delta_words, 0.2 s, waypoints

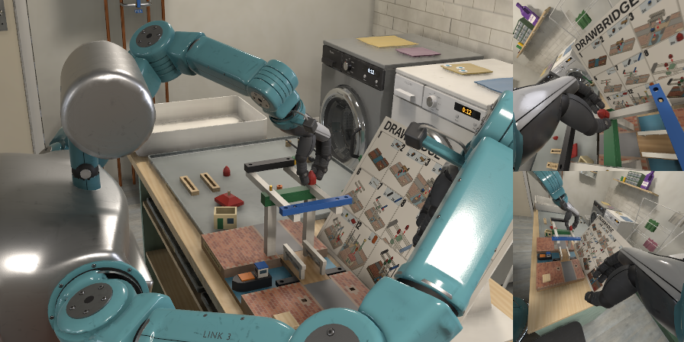R 217 381 711, -35 93 15, 40 0 92, 32, tips 15 23 124, 21 70 125, 4 70 125. L 110 486 1118, 0 100 0, -66 -1 -75, 22, tips 16 -28 124, 21 -65 125, 4 -66 125. Base. Camera 673, 0 39 92, 100 -1 0

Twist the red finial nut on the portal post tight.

R up 1 tipaway 0 close 1t500500500i500499500m500500500 L right 1 near 1 ccw 27 open 1t500500500i500500500m500501500 B500500500
